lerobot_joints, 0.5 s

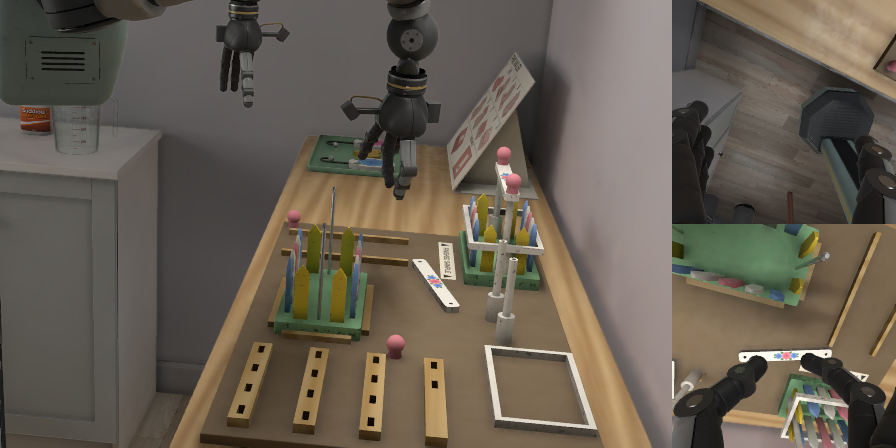R joints 108 30 -114 98 -69 15 69, 545 -135 201, 0 8 -100, 1 100 8, 30, tips 0 -24 145, 23 102 129, 0 23 146, -23 103 129. L joints 144 74 -145 120 -82 10 -139, 407 426 228, 0 0 -100, 0 -100 0, 126, tips 0 76 145, 23 -74 147, 0 -74 147, -23 -74 147. Torso joints 803. Base. Camera 21 -1534 631, 28 90 -32, 96 -27 7
{"right_j1.pos": 107.5, "right_j2.pos": 29.6, "right_j3.pos": -113.6, "right_j4.pos": 98.2, "right_j5.pos": -69.0, "right_j6.pos": 14.7, "right_j7.pos": 68.7, "right_grip.pos": 23, "right_thumb_x.pos": 0.0, "right_thumb_y.pos": -24.4, "right_thumb_z.pos": 144.6, "right_index_x.pos": 23.0, "right_index_y.pos": 102.3, "right_index_z.pos": 129.1, "right_middle_x.pos": 0.0, "right_middle_y.pos": 22.8, "right_middle_z.pos": 146.2, "right_ring_x.pos": -23.0, "right_ring_y.pos": 102.8, "right_ring_z.pos": 129.1, "left_j1.pos": 143.8, "left_j2.pos": 74.1, "left_j3.pos": -144.7, "left_j4.pos": 120.5, "left_j5.pos": -81.6, "left_j6.pos": 9.5, "left_j7.pos": -139.4, "left_grip.pos": 100, "left_thumb_x.pos": 0.0, "left_thumb_y.pos": 75.7, "left_thumb_z.pos": 144.9, "left_index_x.pos": 23.0, "left_index_y.pos": -74.1, "left_index_z.pos": 146.5, "left_middle_x.pos": 0.0, "left_middle_y.pos": -74.1, "left_middle_z.pos": 146.5, "left_ring_x.pos": -23.0, "left_ring_y.pos": -74.1, "left_ring_z.pos": 146.5, "t1.pos": 803.1, "forward.pos": 0.0, "left.pos": 0.0, "turn_left.pos": 0.0}

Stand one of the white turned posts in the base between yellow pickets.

{"right_j1.pos": 107.1, "right_j2.pos": 34.5, "right_j3.pos": -117.8, "right_j4.pos": 81.7, "right_j5.pos": -70.5, "right_j6.pos": 19.0, "right_j7.pos": 54.4, "right_grip.pos": 23, "right_thumb_x.pos": 0.0, "right_thumb_y.pos": -24.0, "right_thumb_z.pos": 144.6, "right_index_x.pos": 23.0, "right_index_y.pos": 102.3, "right_index_z.pos": 129.0, "right_middle_x.pos": 0.0, "right_middle_y.pos": 22.4, "right_middle_z.pos": 146.2, "right_ring_x.pos": -23.0, "right_ring_y.pos": 102.1, "right_ring_z.pos": 129.4, "left_j1.pos": 143.8, "left_j2.pos": 74.1, "left_j3.pos": -144.7, "left_j4.pos": 120.4, "left_j5.pos": -81.6, "left_j6.pos": 9.5, "left_j7.pos": -139.5, "left_grip.pos": 100, "left_thumb_x.pos": 0.0, "left_thumb_y.pos": 75.8, "left_thumb_z.pos": 144.9, "left_index_x.pos": 23.0, "left_index_y.pos": -74.1, "left_index_z.pos": 146.5, "left_middle_x.pos": 0.0, "left_middle_y.pos": -74.1, "left_middle_z.pos": 146.5, "left_ring_x.pos": -23.0, "left_ring_y.pos": -74.1, "left_ring_z.pos": 146.5, "t1.pos": 803.1, "forward.pos": 0.0, "left.pos": 0.0, "turn_left.pos": 0.0}
